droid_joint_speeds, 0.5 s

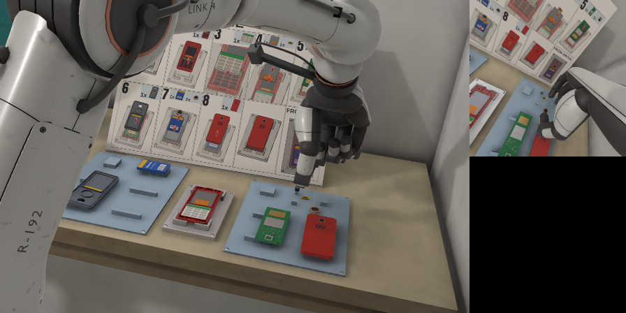R joints 28 22 83 -3 58 -42, 657 -263 57, -16 3 -99, 98 -14 -16, 28, tips 23 31 159, 23 99 157, 9 62 106, -14 57 94, -31 55 85. Torso joints 321. Base. Camera -205 -249 486, 90 11 -42, 17 -98 10

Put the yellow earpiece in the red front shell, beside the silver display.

[0.06, -0.02, 0.14, 0.38, -0.33, -0.24, 0.94, 0.004, 0.030, -0.011, 0.003, -0.025, 0.000, 0.000, 0.000, 0.000, 0.000, 0.000, 0.000, 0.000, 0.000, 0.000, 0.000, 0.000, 0.000, 0.000]
